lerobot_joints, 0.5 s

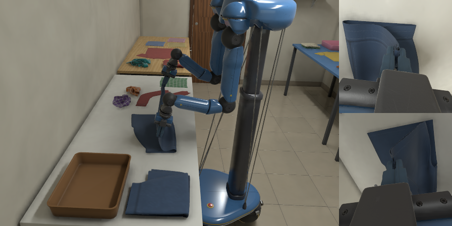R joints -10 -6 135 -4 -108 99, 422 -170 247, 35 0 -94, -94 2 -35, 4. L joints 6 -7 111 2 -90 83, 437 249 110, 23 -1 -97, 97 -2 23, 9. Torso joints 787. Base. Camera 390 1632 950, 0 -89 -45, -100 0 2
{"right_j1.pos": -9.9, "right_j2.pos": -6.4, "right_j3.pos": 135.0, "right_j4.pos": -3.9, "right_j5.pos": -108.1, "right_j6.pos": 99.3, "right_grip.pos": 4, "left_j1.pos": 6.4, "left_j2.pos": -7.5, "left_j3.pos": 111.2, "left_j4.pos": 1.8, "left_j5.pos": -90.3, "left_j6.pos": 82.8, "left_grip.pos": 9, "t1.pos": 787.4, "forward.pos": 0.0, "left.pos": 0.0, "turn_left.pos": 0.0}

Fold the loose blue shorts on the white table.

{"right_j1.pos": -7.7, "right_j2.pos": 2.9, "right_j3.pos": 119.7, "right_j4.pos": -2.7, "right_j5.pos": -106.3, "right_j6.pos": 97.1, "right_grip.pos": 1, "left_j1.pos": 6.0, "left_j2.pos": -4.2, "left_j3.pos": 106.9, "left_j4.pos": 1.4, "left_j5.pos": -92.5, "left_j6.pos": 83.8, "left_grip.pos": 5, "t1.pos": 787.4, "forward.pos": 0.1, "left.pos": 0.0, "turn_left.pos": 0.0}
